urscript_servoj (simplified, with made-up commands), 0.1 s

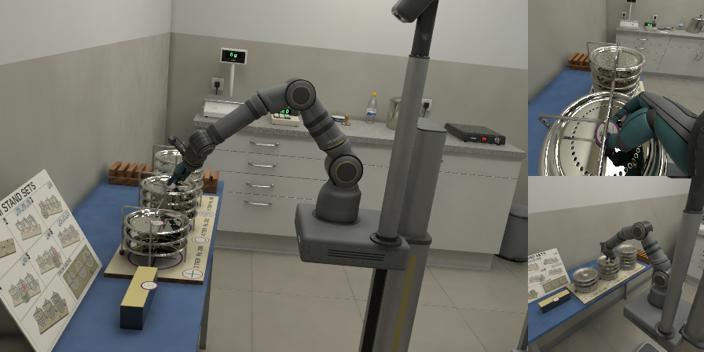R joints -2 31 4 98 123 -49 -14, 579 -65 984, 61 -1 -79, -28 -94 -20, 11, tips 13 22 104, 13 55 105, 5 36 62. Torso joints 584. Base. Camera 351 1530 1511, -4 -96 -29, -99 1 10
servoj([-0.0339, 0.5351, 0.0765, 1.7041, 2.1477, -0.8577, -0.2489])
rq_move(220)
set_thumb([0.013, 0.022, 0.104])
set_index([0.013, 0.055, 0.105])
set_middle([0.005, 0.036, 0.062])
set_torso([0.584])
set_base([0.000, 0.000, 0.0000])

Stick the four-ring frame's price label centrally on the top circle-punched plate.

servoj([-0.0162, 0.5173, 0.0783, 1.7334, 2.1230, -0.7991, -0.2829])
rq_move(219)
set_thumb([0.013, 0.023, 0.104])
set_index([0.013, 0.056, 0.105])
set_middle([0.005, 0.036, 0.063])
